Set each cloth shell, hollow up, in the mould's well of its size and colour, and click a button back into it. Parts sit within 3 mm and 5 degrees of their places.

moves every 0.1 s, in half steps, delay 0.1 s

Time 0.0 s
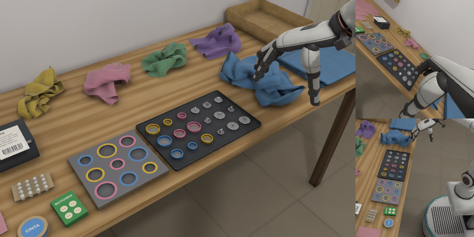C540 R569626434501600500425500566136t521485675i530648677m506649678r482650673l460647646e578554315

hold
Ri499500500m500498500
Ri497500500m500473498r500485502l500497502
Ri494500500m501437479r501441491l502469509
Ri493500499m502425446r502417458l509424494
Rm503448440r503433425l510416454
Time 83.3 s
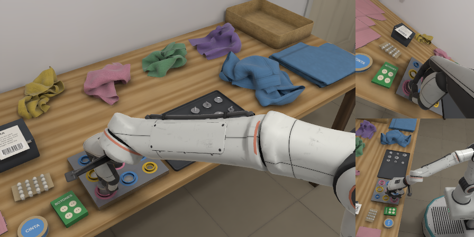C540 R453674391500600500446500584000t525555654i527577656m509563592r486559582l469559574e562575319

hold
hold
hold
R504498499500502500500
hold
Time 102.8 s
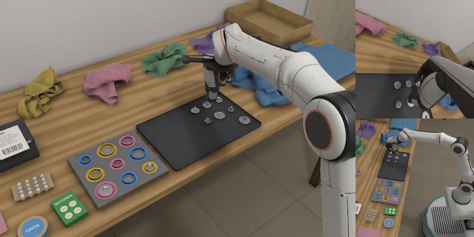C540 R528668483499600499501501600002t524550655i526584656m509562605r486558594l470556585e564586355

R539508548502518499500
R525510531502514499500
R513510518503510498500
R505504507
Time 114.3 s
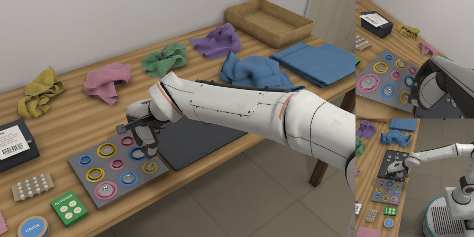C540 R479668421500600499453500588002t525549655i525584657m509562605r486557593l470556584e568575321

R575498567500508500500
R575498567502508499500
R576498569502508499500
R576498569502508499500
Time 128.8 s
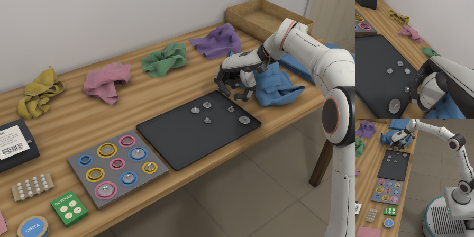C540 R545671481500600499422500562002t524550655i525584657m509561605r486557594l469556584e576590363

R503530498
R503542498
R500540497
R500536497
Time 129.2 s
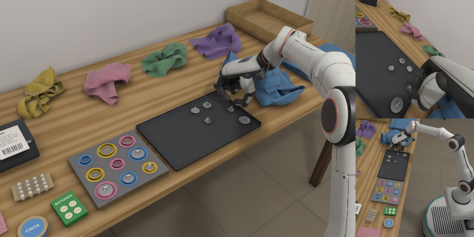C540 R545680481500600499422501562002t524550655i525584657m509561605r486557594l469556584e577591364

R500526497
R500514497
hold
hold
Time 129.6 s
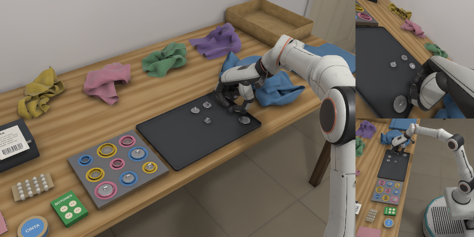C540 R545684481500600499422500562002t524550655i525584657m509561605r486557594l469556584e577592365

Rt500503500i500497500
Rt500505500i501495500
Ri501495500
Rt500504500i501494500
Rt500503500i500494500
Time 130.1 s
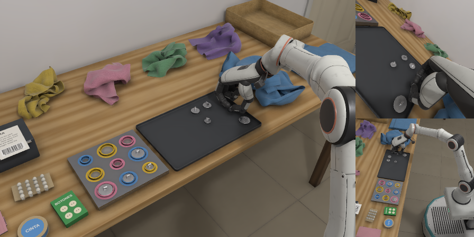C540 R545684481500600499422500562000t524554655i526579657m509561605r486557594l469556584e577592365

Rt500499499i500499499
Rt500501498i500498498m500500498r500500498l501500499
Rt501503497i501497497m500499495r500500496l501501496
R499496498r500500496
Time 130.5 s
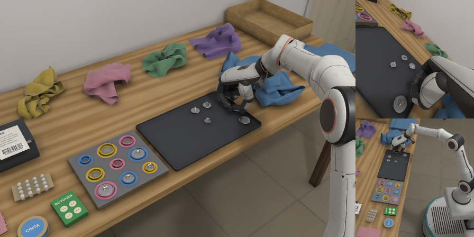C540 R545684481500600499422500562000t524554654i526577657m509562604r486557593l470556584e577592365

R499488498t500503499m500500495r500500496l501501496
R500478497m500500495r500500496l500501497
R500460497503502500500m500500495r500500496l500501497
R497448495500506500500m500500496r500501496l500501497
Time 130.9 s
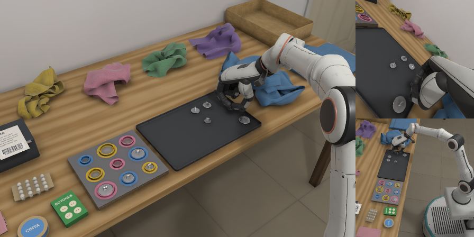C540 R545681481500600499422500563000t524555654i527577656m509561597r486557587l470557578e577591363

R474448477500508500500m500501497r500501496l500501497
R448458458500508500500
R428472444500508500500m500502498r499502498l500500498
R419484438499510498500
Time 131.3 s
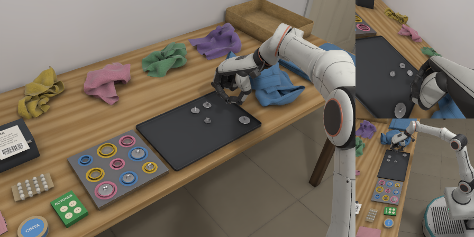C540 R538671475499600500426500567000t524555654i527577656m509562593r486558583l469559575e573585354

R413492434499510498500
R413492434500508500500
R416494434500508500500
R415496433500510500500
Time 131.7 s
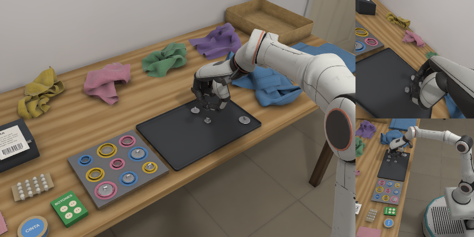C540 R519669461500600500431500572000t524555654i527577656m509563592r486559582l469558574e569580342

R415496433500510500500
R415496433500508500500
R416498434500508500500
R415500436500510500500
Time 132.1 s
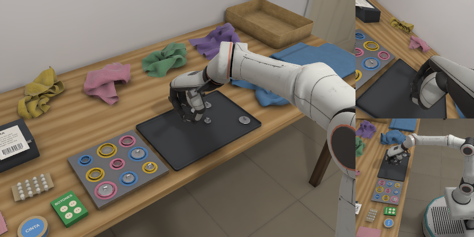C540 R501669447500600500436500577000t524555654i527577656m509563592r486560582l469558574e567577333

R415500436498510501500
R415500436498510501500
R417500436500510500500
R416502434500510500500
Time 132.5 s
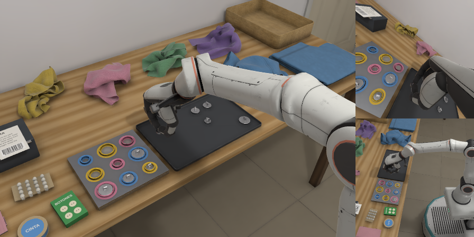C540 R482669433500600500442500581000t524555654i527577656m509563592r486560582l469558574e564576328

R416506434498510501500
R420508439498510501500
R432510450500508503500
R448512461500508503500
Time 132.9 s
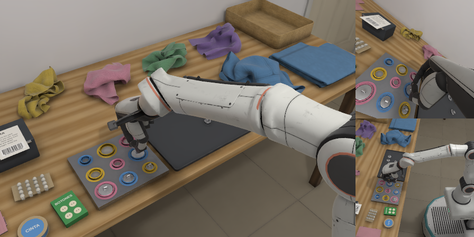C540 R464671420500600500448500585000t524555654i527577656m509563592r486560582l469558574e559577327

R467512474498508501500
R482510486
R494506492
R500502497
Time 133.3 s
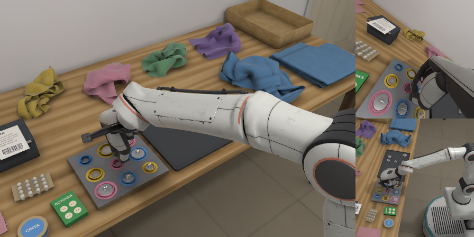C540 R457673415500600500452500587000t524555654i527577656m509563592r486560582l469558574e556578327

hold
R503498500501502502500
hold
R502498499500500500500
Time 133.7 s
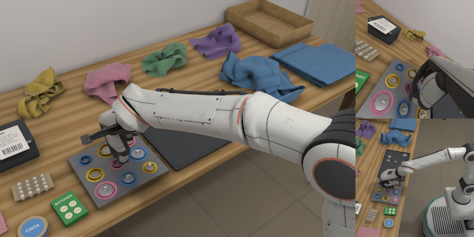C540 R457674414499600500452500588000t524555654i527577656m509563592r486560582l469558574e556578327

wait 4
R503498500
hold
R503498500
R503498500
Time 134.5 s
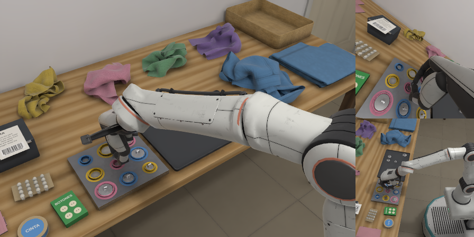C540 R457674415500600500452500588000t524555654i527577656m509563592r486560582l469558574e556578327

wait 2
R502508499
R503518498
R502524496t501503499i500498499m500500499r500501499
R502520499
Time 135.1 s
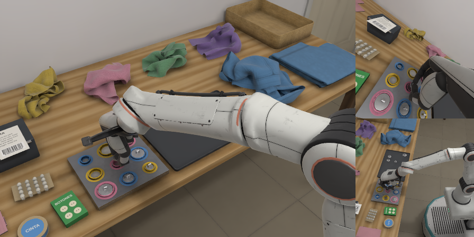C540 R458676414500600500452500588000t524555654i527577656m509563592r486560582l469558574e555578328

R502516499
R503510500
hold
hold
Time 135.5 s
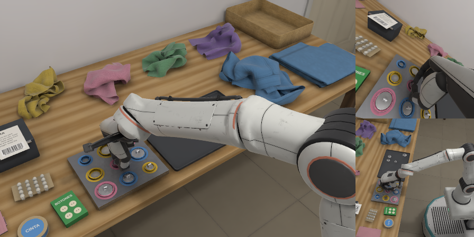C540 R458680414500600500452500588000t525555654i526577656m510563591r486560581l469558574e555578328

hold
R502498499t500501500i500499500
R502500499t499500500i500499500
R502498499t500499500i500501500
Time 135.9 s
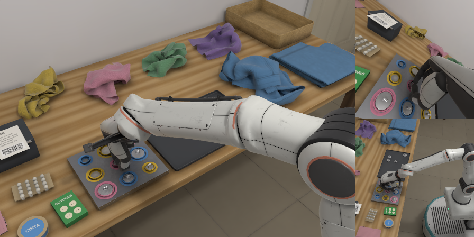C540 R458680414500600500452500588000t525555654i526577656m510563591r486560581l469558574e555578328

R502494499t500498500i500502500
R502484499t501498500i500503500
R500474500t500497500i499503500
R497476507i499504500m500499505r500499502l500499502
